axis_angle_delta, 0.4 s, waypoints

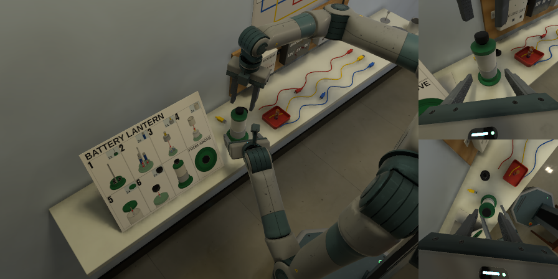R 612 11 193, 5 3 -100, -97 -23 -5, 59. L 587 45 61, 63 -53 -57, -64 -77 0, 96. Base. Camera 130 745 1123, 40 -46 -79, -76 -65 0

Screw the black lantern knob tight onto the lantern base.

right position: -2.6 -3.0 2.4; rotation: 0.35 -0.51 0.79 19.0; gripper: 6.7
left position: -3.1 2.5 4.1; rotation: -0.01 0.64 -0.77 0.1
base: 0.0 0.0 0.0
